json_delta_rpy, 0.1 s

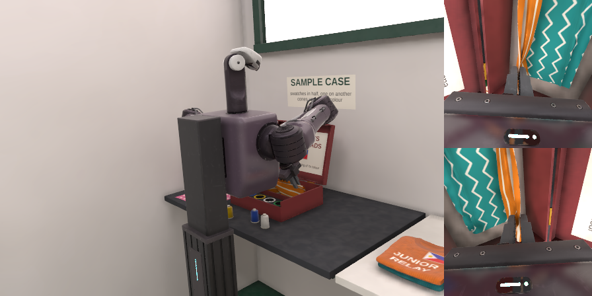R 474 137 100, 49 2 -87, 87 3 49, 8. L 467 295 99, 49 1 -87, -87 -4 -49, 3. Base. Camera -730 -1028 653, 55 81 -21, 81 -58 -8

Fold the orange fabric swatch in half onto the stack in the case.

{"right": {"position": {"x": -6.2, "y": -0.4, "z": -4.8}, "rotation": {"roll": 0.0, "pitch": 0.2, "yaw": 0.0}, "grip": 0.05}, "left": {"position": {"x": -5.7, "y": -0.4, "z": -4.5}, "grip": 0.05}}
